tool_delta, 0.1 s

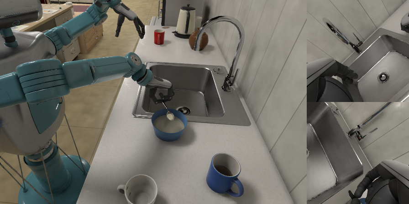R 57 483 613, 18 98 -13, 95 -14 28, 0, tips 18 36 106, 19 54 108, 6 38 69. L -104 311 907, 0 100 0, -100 0 8, 96, tips 15 12 123, 21 -106 124, 4 -106 125. Camera 560, 2 61 79, 100 -3 0

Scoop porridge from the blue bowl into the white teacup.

R501500499t500505498i500496497m500500500 L500500500
